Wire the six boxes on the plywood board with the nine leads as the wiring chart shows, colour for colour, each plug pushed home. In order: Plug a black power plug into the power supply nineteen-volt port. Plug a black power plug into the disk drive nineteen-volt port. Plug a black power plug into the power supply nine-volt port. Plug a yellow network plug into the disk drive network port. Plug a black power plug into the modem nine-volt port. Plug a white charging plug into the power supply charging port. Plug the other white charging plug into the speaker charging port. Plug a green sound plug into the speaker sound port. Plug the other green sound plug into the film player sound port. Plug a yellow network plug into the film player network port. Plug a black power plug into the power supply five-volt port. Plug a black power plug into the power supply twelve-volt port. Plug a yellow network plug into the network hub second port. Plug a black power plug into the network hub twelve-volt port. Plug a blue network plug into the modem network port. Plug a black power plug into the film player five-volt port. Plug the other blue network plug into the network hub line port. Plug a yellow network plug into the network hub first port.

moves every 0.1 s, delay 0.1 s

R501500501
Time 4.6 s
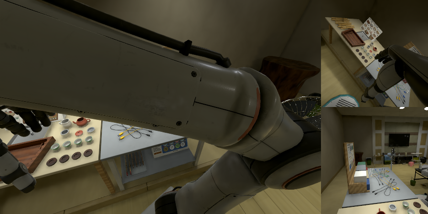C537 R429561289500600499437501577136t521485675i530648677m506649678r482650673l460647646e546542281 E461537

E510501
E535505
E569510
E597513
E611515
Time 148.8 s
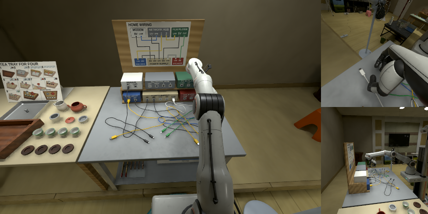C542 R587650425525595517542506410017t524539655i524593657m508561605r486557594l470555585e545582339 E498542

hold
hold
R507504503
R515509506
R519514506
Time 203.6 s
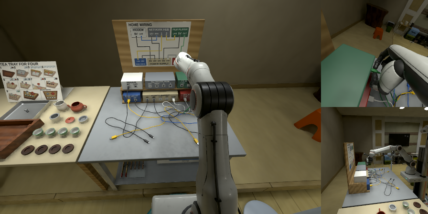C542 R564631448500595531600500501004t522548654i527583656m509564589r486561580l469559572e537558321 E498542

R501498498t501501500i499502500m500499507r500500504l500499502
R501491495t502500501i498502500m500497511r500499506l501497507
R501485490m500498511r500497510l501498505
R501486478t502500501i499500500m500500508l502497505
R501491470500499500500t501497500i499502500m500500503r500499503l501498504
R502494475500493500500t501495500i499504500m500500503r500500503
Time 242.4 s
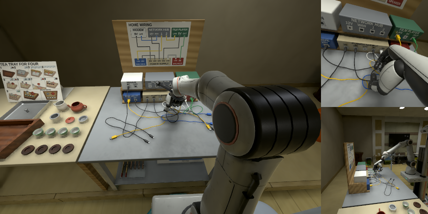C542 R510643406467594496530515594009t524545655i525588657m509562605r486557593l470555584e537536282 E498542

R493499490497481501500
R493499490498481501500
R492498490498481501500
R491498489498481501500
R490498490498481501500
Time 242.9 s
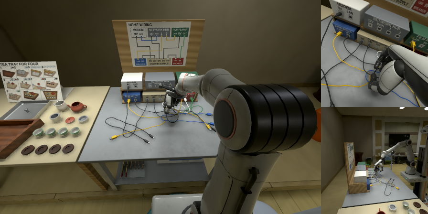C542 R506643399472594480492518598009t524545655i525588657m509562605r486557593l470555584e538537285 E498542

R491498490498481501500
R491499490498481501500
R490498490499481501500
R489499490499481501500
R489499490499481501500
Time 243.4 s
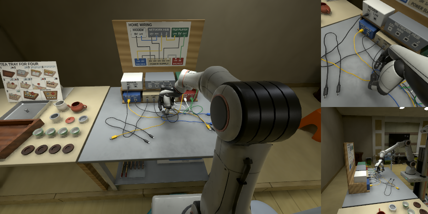C542 R501642393481594470458520589009t524545655i525588657m509562605r486557593l470555584e538538290 E498542

R489499490499481501500
R489498490499481501500
R489499490500481501500
R489499490500481501500
R489499491500481501500
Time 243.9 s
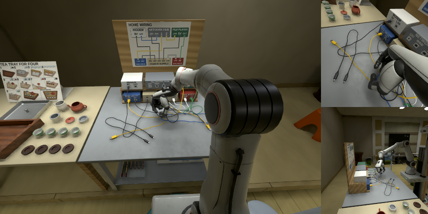C542 R495642388492594466429519568009t524545655i525588657m509562605r486557593l470555584e536541295 E498542

R490499491500481502500
R490499490500482502500
R489498489500481502500
R489499490500481502500
R490499490499482502500
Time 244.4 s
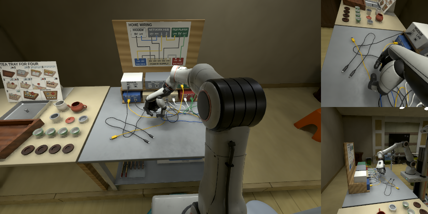C542 R490642383502594467409516539009t524545655i525588657m509562605r486557593l470555584e534543300 E498542

R490500489499481503500
R490500489500481503500
R490501490500482503500
R490501490499482503500
R491503490499482503500
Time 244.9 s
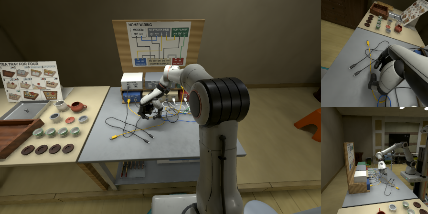C542 R485642378509595470401511505009t524545655i525588657m509562605r486557593l470555584e531546306 E498542

R491504491499484503500
R492506491499484503500
R493507492499482503500
R494508493498482503500
R495510494498482503500
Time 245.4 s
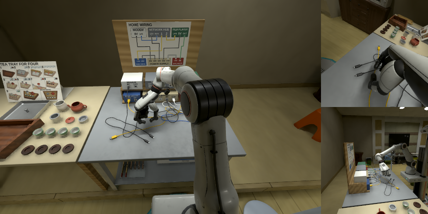C542 R480645374513595473404505471009t524545655i525588657m509562605r486557593l470555584e526551312 E498542

R497511495498482502500
R498512496498481502500
R499509498498486502500
R500504499
R501500499499499500500
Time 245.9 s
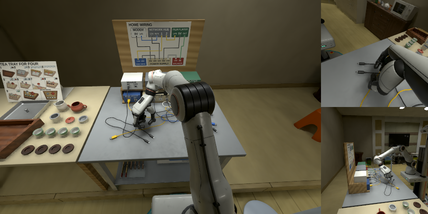C542 R479651372517595475417500444009t524545655i525588657m509562605r486557593l470555584e522557318 E498542

hold
R500500499500500500500
R503502496
R507506489
R510510484500501500500
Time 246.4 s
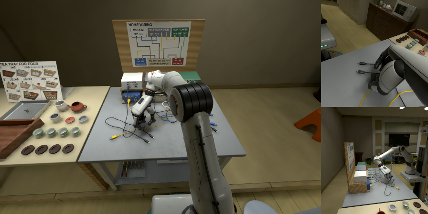C542 R479652371517595474417500444009t524545655i525588657m509562605r486557593l470555584e523556317 E498542

R510514481
R509515484500501500500
R507516489
R504514495
R502512497
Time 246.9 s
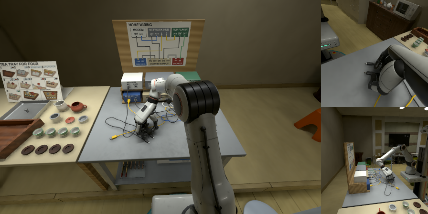C542 R483660364517595474416500445009t524545655i525588657m509562605r486557593l470555584e524554315 E498542

R501507498
R501502499
hold
hold
hold
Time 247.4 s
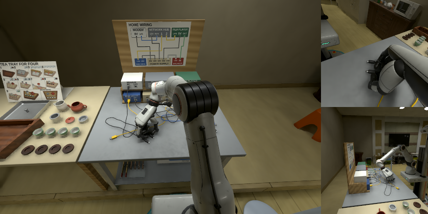C542 R484663363517595474416500445009t524545654i525588657m509562605r486557593l470555584e524555316 E498542

Ri499500500
hold
R501500499
hold
hold
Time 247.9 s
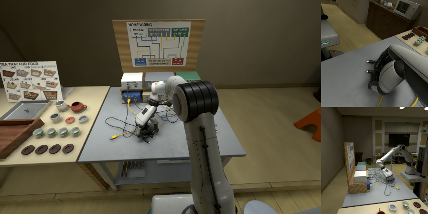C542 R484663363517595474416500445008t524545654i525588657m509562605r486557593l470555584e524555316 E498542

hold
R502500500500496500500
R503500500500492500500
R504500500500489500500
R504500500500490500500t500502500i500497500
R503500500500494500500t500505500i500495500
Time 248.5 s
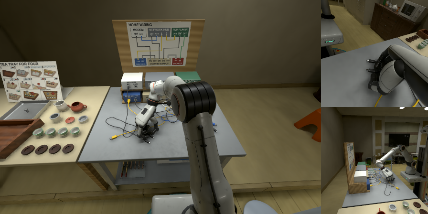C542 R485663364519595476424499436008t524545654i525588657m509562605r486557593l470555584e522557317 E498542

hold
Ri500495500
Rt500502500i500495500
R501500499t500502500i501495500
Rt500498500i500499500
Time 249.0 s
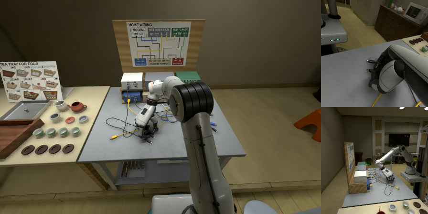C542 R485663364520595477426500433000t524550654i526582657m509562605r486557593l470555584e522557318 E498542

Rt500501499i500497499m500500499r500500499l500500499
Rt501504499i501495498m500500496r500500496l501501497
R501495499t501507498i501493497m500499495l501501496
R501488499m500500495r500500496l501501496
R501484499501504499500t500505498i501495498m500500495r500500496l501501496
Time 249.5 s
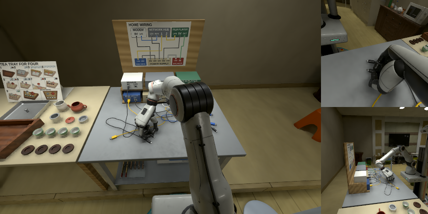C542 R485662364520595477426500433000t525551654i526580656m509561601r486557590l470556581e522556317 E498542

R501483500501509498500t500503499i501497499m500500495r500500496
R501485500501514498500m500500496r500501496l500501497
R502487501502517498500t500504499i500495498m500500496r500501496l500501497
R502488502502518498500t501505498m500500496r499501496l500501497
R503488502502518497500i501494497m500501496r499501497l500501497
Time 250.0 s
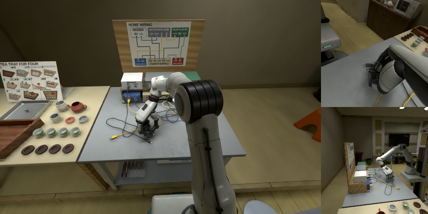C542 R486655365519595475413504451000t524551654i526580657m509561594r486558584l470558576e526550311 E498542

R503488503502519497500t501506497i501493496r499501497
R503488504502519497500t501507497m500502498r500502498l500501498
R504489504502519497500m500502498
R505490505502518497500r500502499
R505490506501518498500
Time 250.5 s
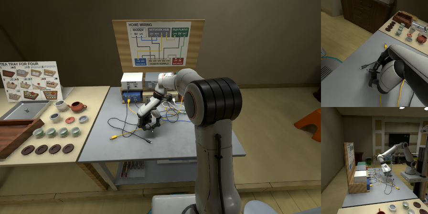C542 R486649367516594471402511482000t525551654i526580656m509564590r486560580l469559573e530546304 E498542

R505491507501519498500
R506492507501519497500
R506493507501518497500
R506494509500518498500
R506494509500519498500
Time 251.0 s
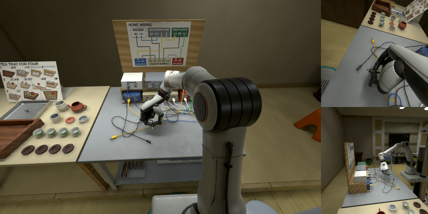C542 R489645371510594466403516517000t525551654i526580656m509564589r486561580l469559572e533542298 E498542

R506496509500519498500
R506496509500518498500
R507497510500518498500
R507498509500518498500
R507498509500519498500
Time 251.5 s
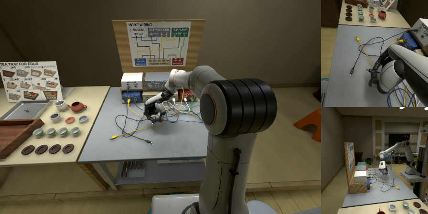C542 R491644376501593462415521549000t525551654i526580656m509564589r486561580l469559572e535540294 E498542

R507498509500518498500
R507499509500518499500
R507499509501519499500
R507499509501519499500
R507499509500519499500
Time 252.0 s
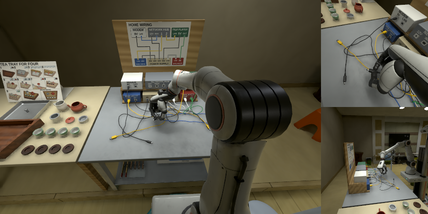C542 R494643382488592463442524577000t525551654i526580656m509564589r486561580l469559572e537538288 E498542

R507499509500519499500
R506500509500519499500
R506500509501518499500
R506500509501519500500
R505500508501519500500
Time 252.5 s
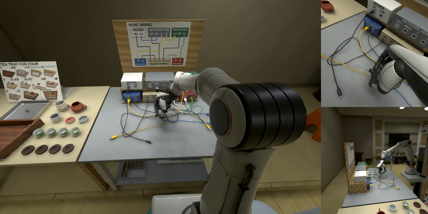C542 R496644388478592467469526592000t525551654i526580656m509564589r486561580l469559572e537537285 E498542

R505500508501518499500
R505501508502518499500
R505501508502519499500
R504501508501519499500
R503501508502518499500
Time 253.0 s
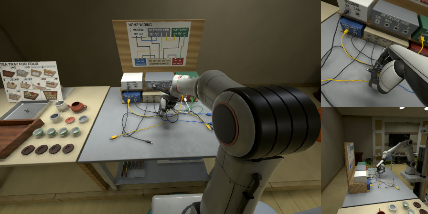C542 R499644393467592478504525597000t525551654i526580656m509564589r486561580l469559572e537536282 E498542

R503502509502519499500
R503502508502519499500
R502502507502518499500
R502502508502518499500
R502502508502519498500
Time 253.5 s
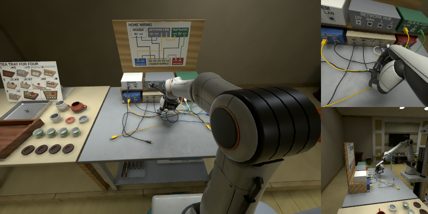C542 R500646400462592495541522589000t525551654i526580656m509564589r486561580l469559572e535536281 E498542

R502503508502519498500
R501503508502519498500
R500504508502519498500
R500504508502518497500
R500504508502516497500
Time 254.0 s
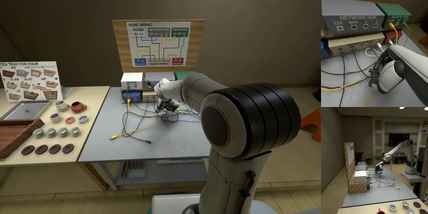C542 R501648405465593509568518571000t525551654i526580656m509564589r486561580l469559572e532537284 E498542

R500504509502517497500
R501503509501518497500
R500504508501519497500
R499505508501519497500
R499505509501519496500
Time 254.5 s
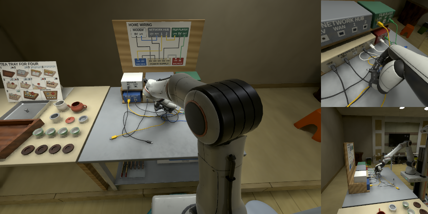C542 R501650411475594522588513545000t525551654i526580656m509564589r486561580l469559572e526540292 E498542

R499504509501519496500
R499505509501518496500
R498505509501518496500
R498505509500518497500
R499505509500518497500
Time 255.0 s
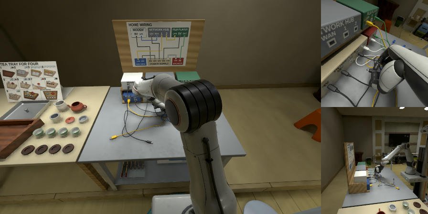C542 R501652416491595530599506512000t525551654i526580656m509564589r486561580l469559572e518548304 E498542

R499506511500514497500
R499507512500508498500
R500505509
hold
Rt500506498i501494497
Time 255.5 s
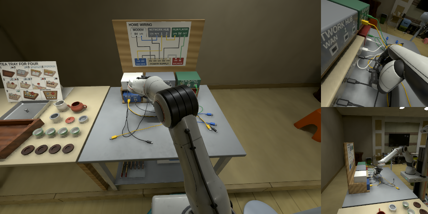C542 R501656422502595531600501490000t525551654i526580656m509564589r486561580l469559572e511558315 E498542

Rt500504498i501496498r499501499
Rt500503499i501497499m500500501r499500500
R501499504m500499502r500500501l501499501
R500498511501501500500r500499502l501499502
R499498516m500499502
